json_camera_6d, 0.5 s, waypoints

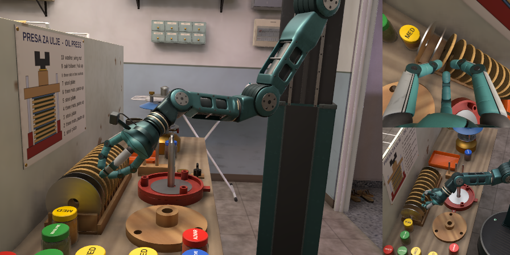R -209 106 810, -74 66 13, 0 -19 98, 20, tips 0 -19 153, 16 9 152, -16 9 152. Base. Camera 374, 4 -98 -20
{"arm": {"position": [-0.209, 0.106, 0.810], "rotation": [-0.677, -0.722, -0.141, 0.004, -0.194, 0.981], "gripper": 0.020, "thumb": [0.000, -0.019, 0.153], "index": [0.016, 0.009, 0.152], "middle": [-0.016, 0.009, 0.152]}, "base": [0.000, 0.000, 0.000]}

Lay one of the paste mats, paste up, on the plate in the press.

{"arm": {"position": [-0.222, 0.118, 0.812], "rotation": [-0.676, -0.723, -0.141, 0.003, -0.195, 0.981], "gripper": 0.015, "thumb": [0.000, -0.014, 0.153], "index": [0.013, 0.008, 0.152], "middle": [-0.013, 0.008, 0.152]}, "base": [0.000, 0.000, 0.000]}
